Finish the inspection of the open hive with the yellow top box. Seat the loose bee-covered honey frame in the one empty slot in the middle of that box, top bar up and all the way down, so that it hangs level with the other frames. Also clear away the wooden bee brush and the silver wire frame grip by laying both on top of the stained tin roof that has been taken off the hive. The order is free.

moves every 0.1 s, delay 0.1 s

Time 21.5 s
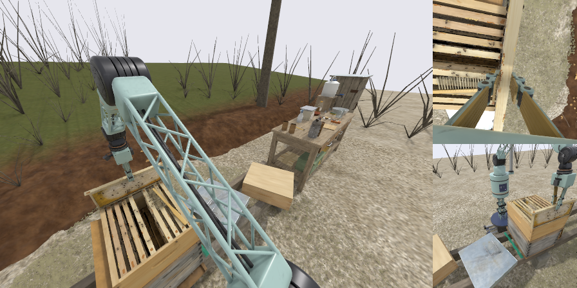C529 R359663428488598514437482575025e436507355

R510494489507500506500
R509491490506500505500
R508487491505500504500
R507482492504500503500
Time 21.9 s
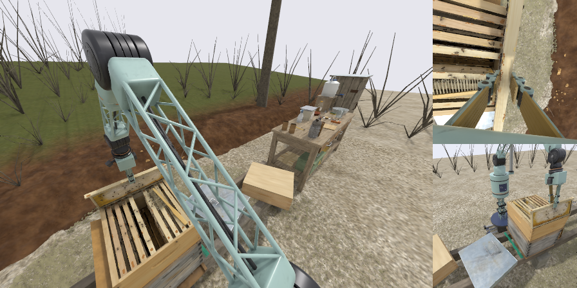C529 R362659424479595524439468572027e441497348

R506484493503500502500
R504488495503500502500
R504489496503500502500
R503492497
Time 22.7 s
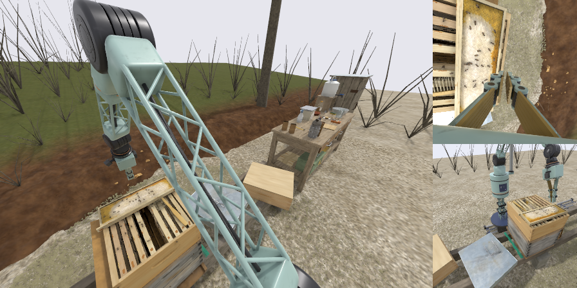C529 R364654422476593529440462571000e446490343

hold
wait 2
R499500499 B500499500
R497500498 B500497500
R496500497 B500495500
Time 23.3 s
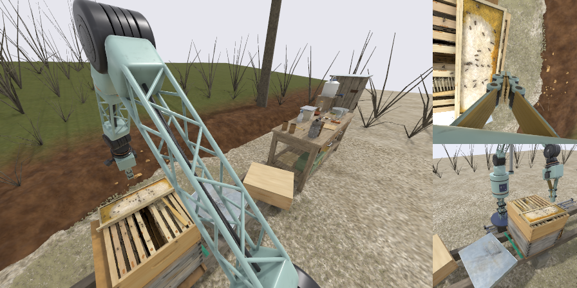C529 R364654421476593529440462571000e446490343

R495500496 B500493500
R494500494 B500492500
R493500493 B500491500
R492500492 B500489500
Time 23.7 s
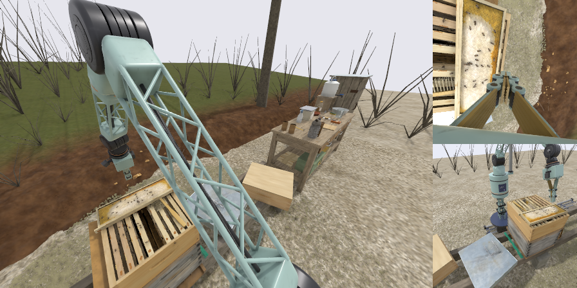C529 R361654419476593529440462571000e444491341

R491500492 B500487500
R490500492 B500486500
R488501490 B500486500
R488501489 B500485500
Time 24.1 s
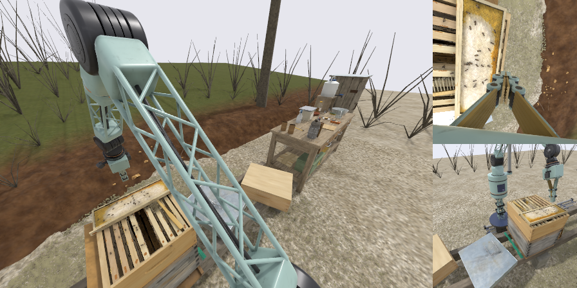C529 R357654416476593529440462571000e442491339

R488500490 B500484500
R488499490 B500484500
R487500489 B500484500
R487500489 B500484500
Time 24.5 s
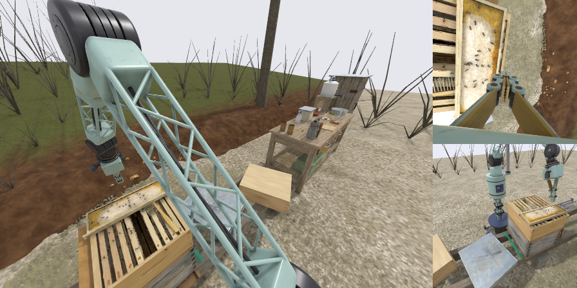C529 R352654411476593529440463571000e439492337

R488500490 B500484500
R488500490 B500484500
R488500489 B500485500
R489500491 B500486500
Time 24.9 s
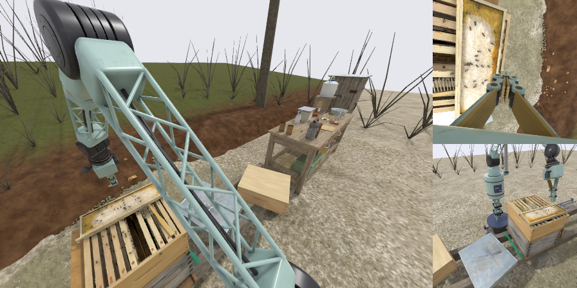C529 R346654406476593529440463571000e435493333

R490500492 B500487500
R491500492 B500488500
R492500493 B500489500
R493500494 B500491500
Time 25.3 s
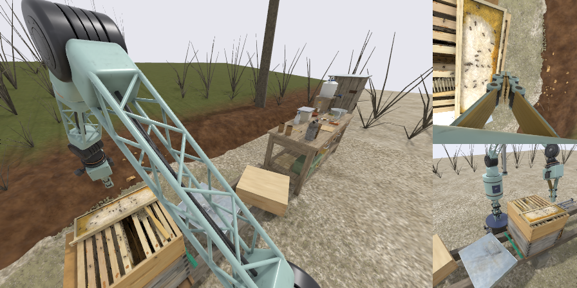C529 R342654403476593529440462571000e433494332

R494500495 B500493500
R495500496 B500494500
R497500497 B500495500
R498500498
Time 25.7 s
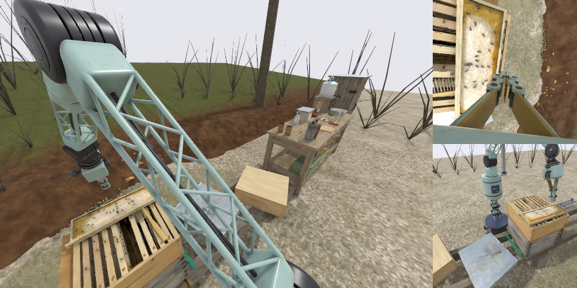C529 R340654401476593529440462571000e432494331

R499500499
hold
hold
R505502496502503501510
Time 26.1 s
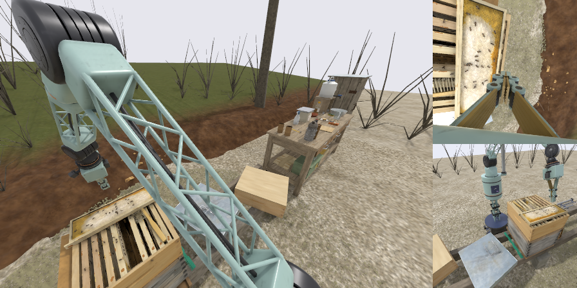C529 R339654401476593529440462571000e432494330

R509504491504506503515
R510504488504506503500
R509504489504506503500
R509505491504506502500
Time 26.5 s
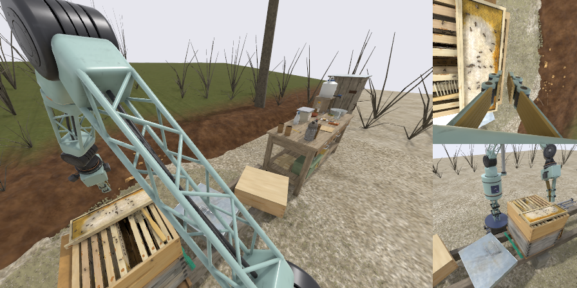C529 R343655397474590535447457573015e432491326

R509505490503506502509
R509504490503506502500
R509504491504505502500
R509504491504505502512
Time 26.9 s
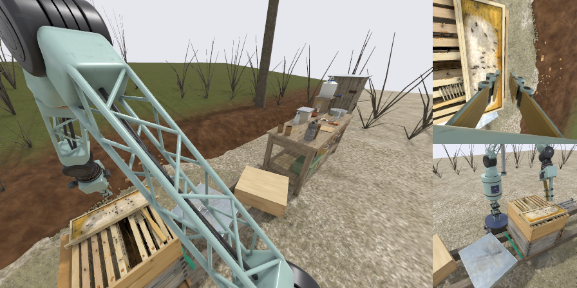C529 R347657393474587542455451575024e431490322

R509505490505505502500
R510505489505504502500
R510504489505503502500
R511505489506503502512
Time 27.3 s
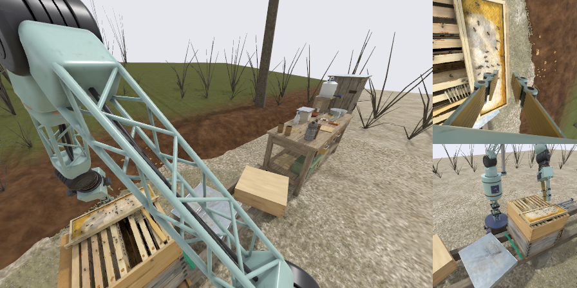C529 R351659388474583549462444573036e430489318

R512507488507501503500
R513507486508500504500
R514506485508499504511
R515508483509497504500
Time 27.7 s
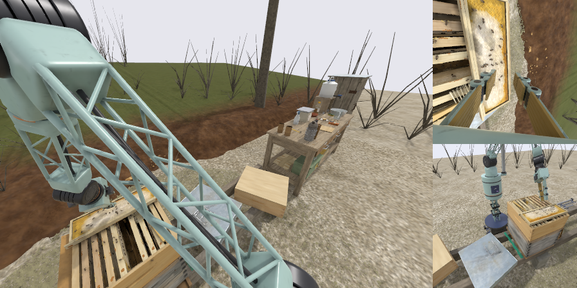C529 R357662382469574559466433566057e426491313

R517510483511495505512
R517513482512494506500
R515516483511494507508
R513520486511494507500
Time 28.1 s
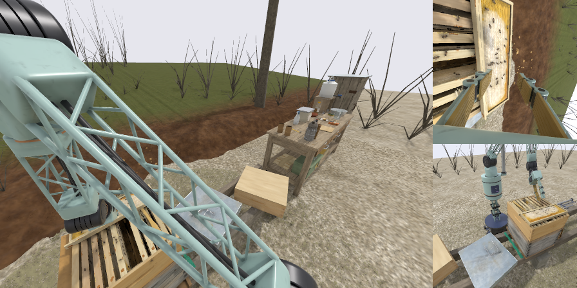C529 R364667374457561566467421551075e417499311

R511524489511493507504
R507529493510494506500
R504532497508495506500
R502529500507496505500
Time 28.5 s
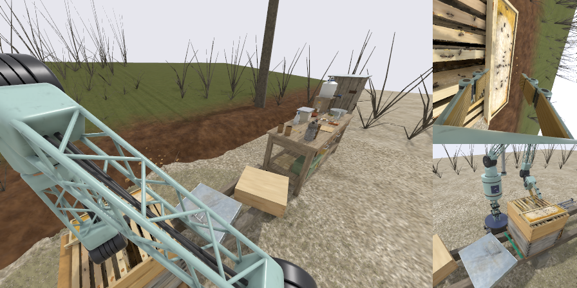C529 R367677370446549569470413539079e401521316

R500524503505498503500
R500515503503499502500
R500507502
hold
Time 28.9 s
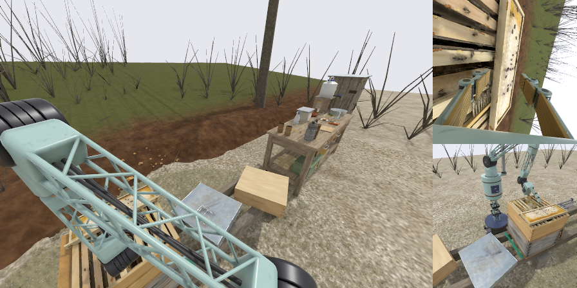C529 R367685370442542570473409533079e395534319

hold
R499500501
R495504506
R490508512
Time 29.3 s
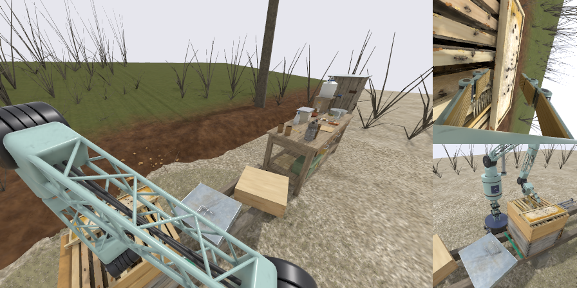C529 R366686371442542570473409533079e394534320

R487510516
R485509516
R486510516
R486511516
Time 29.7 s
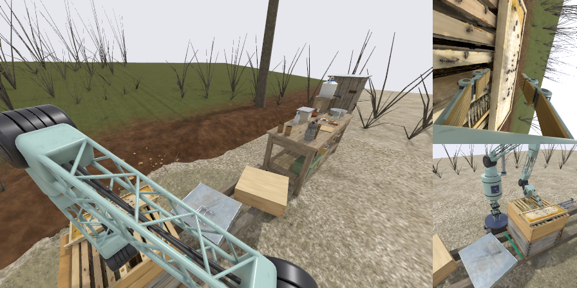C529 R360690377442542570474409532079e394538325

R486510516
R486510516
R486509516
R486508515500500500490
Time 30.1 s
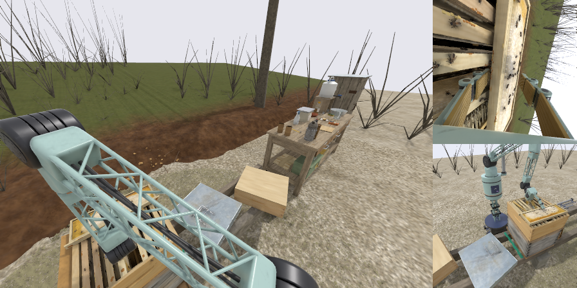C529 R354694385442542570474409532079e395542330

R491502510
R496494505499499500479
R499489501
R499488501500500500486
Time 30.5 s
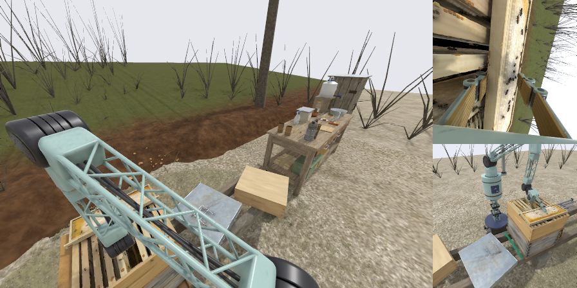C529 R351694388442542570473409532060e396540331

R499488501
R499487501499500500487
R499487501
R498487502500500499489
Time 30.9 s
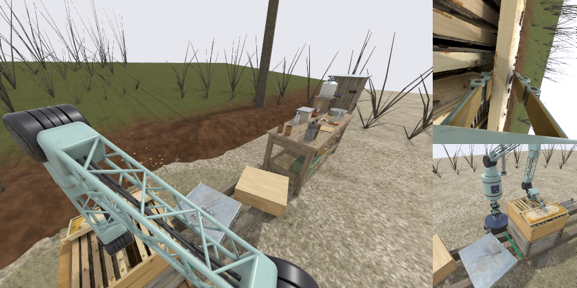C529 R351689389442542570474409532040e398536330

R498489502
R498491502499500500500
hold
hold
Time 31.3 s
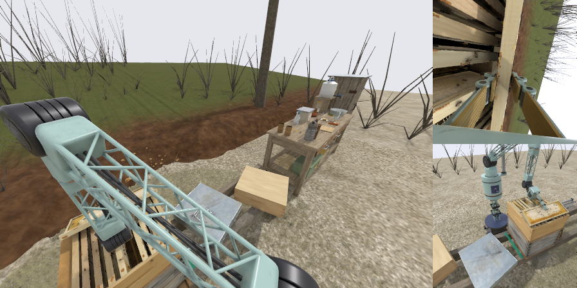C529 R350686390442542570474409532032e400533330

hold
R500498500500500499468
hold
hold
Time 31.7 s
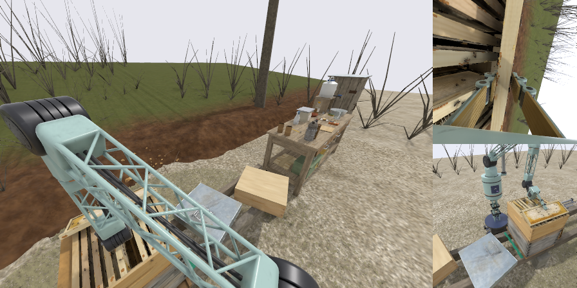C529 R350686390442541570473409532032e400533330

hold
hold
hold
hold
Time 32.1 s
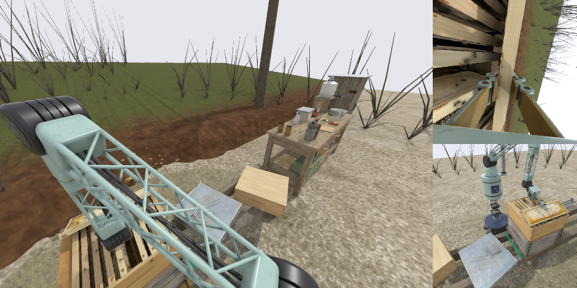C529 R350686390442542570473409532025e400533330

hold
R501492498
R502485497499500499500
R503479496
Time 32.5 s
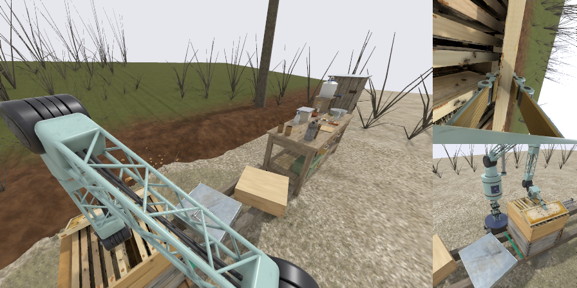C529 R350684389443544569472410534025e402529329

R503478496
R503480497502500502500
R504480496
hold
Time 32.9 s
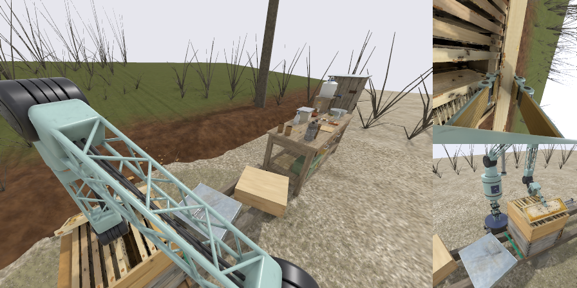C529 R352677388444546569471411535025e406520326

R501492498
hold
hold
hold
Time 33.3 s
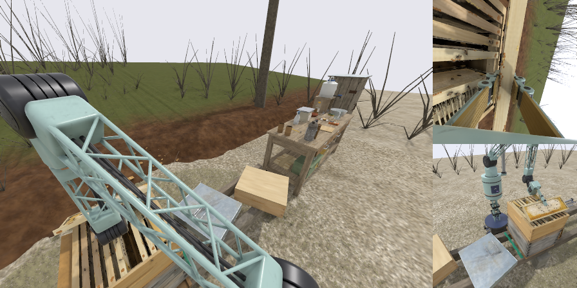C529 R352676387443545569471411535025e406520326

hold
R500496496502504502500
R500496492502509502500
R499497487502513502500
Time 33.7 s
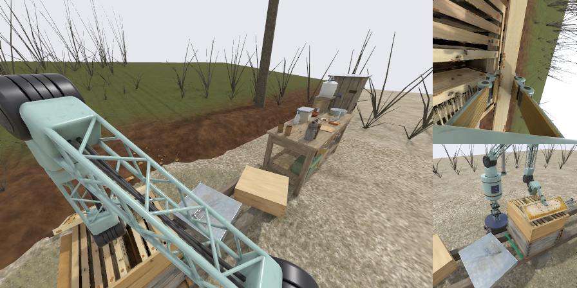C529 R352676386449545573474411537025e404520321

R499496485502515502500
R499496484502516502500
R499496483502517502500
R499496483503517502500
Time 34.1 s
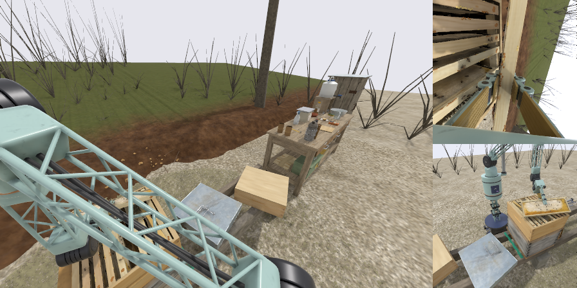C529 R351676379475545585486411543025e397522303

R499496483503516502500
R499497484503516502500
R499497484502516502500
R499497484503516502500
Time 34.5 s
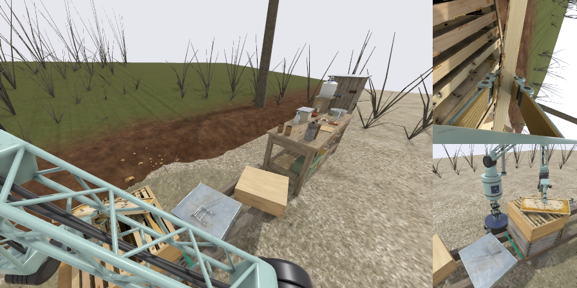C529 R351676373498545589497411545025e391526291

R499496484503515502500
R499497484503515502500
R499497484503516501500
R499497484503516501500
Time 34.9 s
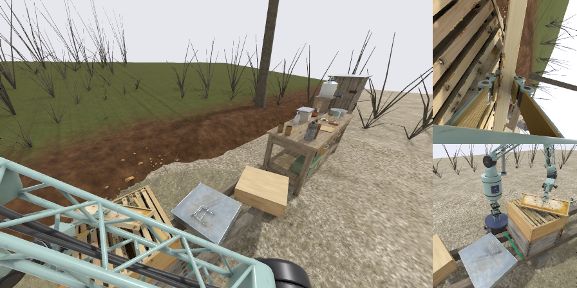C529 R350676365527546585512411544025e386534286

R499498485504516501500
R499497485504516501500
R499498485503516500500
R499498484503516500500
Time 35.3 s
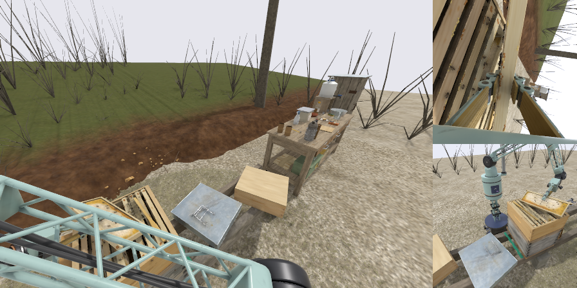C529 R350676358550545574525411538025e381544286

R500499485503515500500
R500501487503514500500
R501503489502513500500
R502509493501510501500
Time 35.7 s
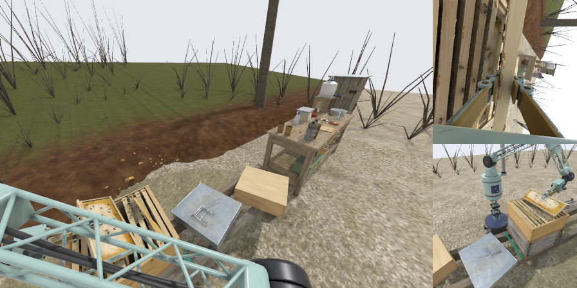C529 R350678353564546561534411532025e378555290

R504514497500506502500
R507516501498502503500
R507513503496500504500
R507506505494500506500
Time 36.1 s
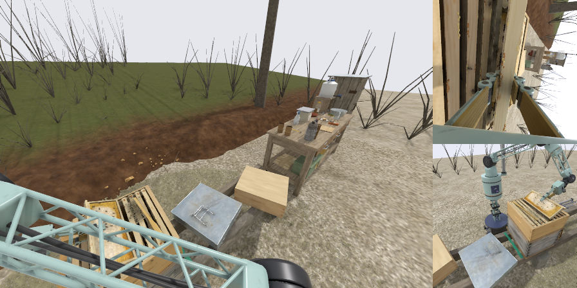C529 R352686353564553556541415534025e378555293

R507500506494501507500
R506496505495502506500
R504496503496502503500
R502496501499501500500
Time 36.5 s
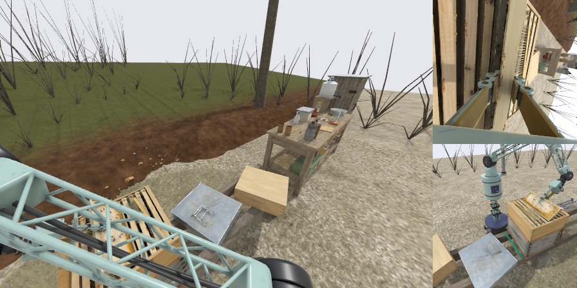C529 R355687356557565549550424542025e383544298

R500496500501500499500
hold
hold
R502496501499500501500
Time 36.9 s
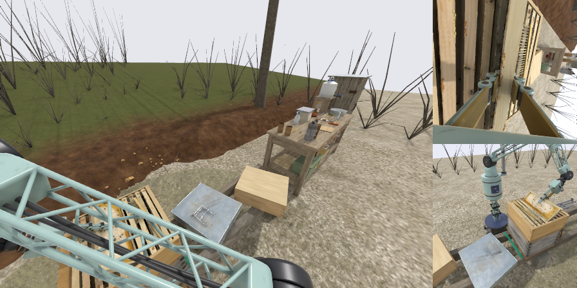C529 R355687356557566549551425542025e384543298

R504497503496500504500
R506496505494500507500
R506496504493501507500
R507496505493501507500
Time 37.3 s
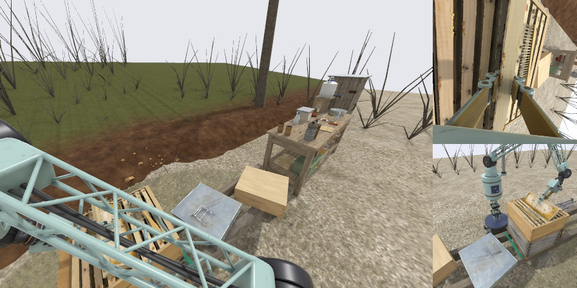C529 R358688358547578542559437550025e390533303

R506497505493501506500
R507498505494501506500
R507500506494501507500
R508501507494501507500
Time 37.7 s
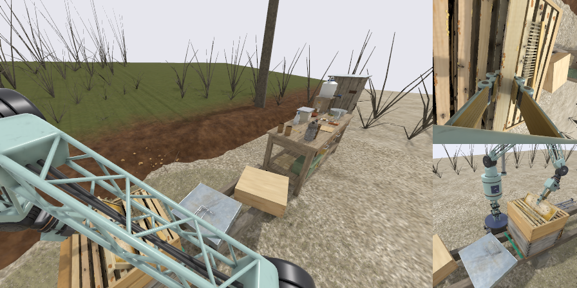C529 R361690361536587533567451556025e398523310

R508500506493501506500
R507500506493501506500
R507500506494501506500
R508500506495501506500
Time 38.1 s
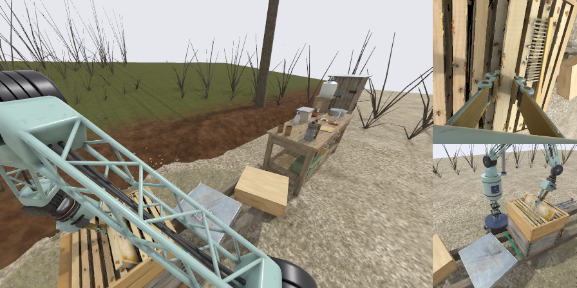C529 R364692363527593523571464560025e405517318

R507499505495500505500
R507498505495500505500
R507498506495501505500
R506498506496501505500
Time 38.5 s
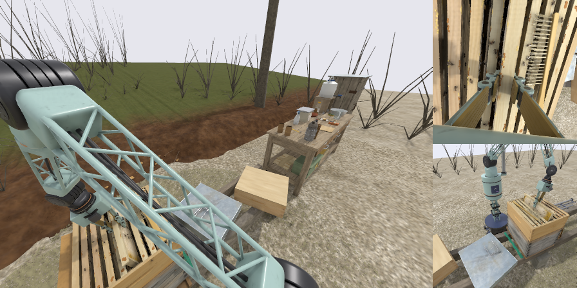C529 R367694366517597515574477563025e411513325

R505497504497501504500
R502496502
R501495500500500499500
hold
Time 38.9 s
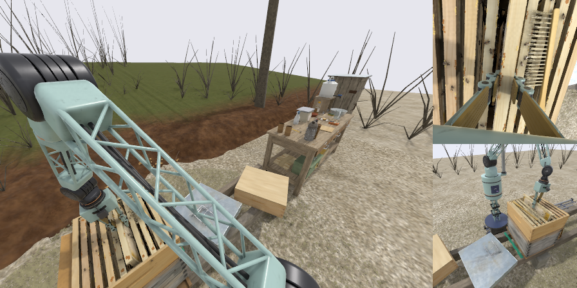C529 R368694367513598512575482563025e414512328

hold
R501497500500500500504
R502499500500500500500
R502501501
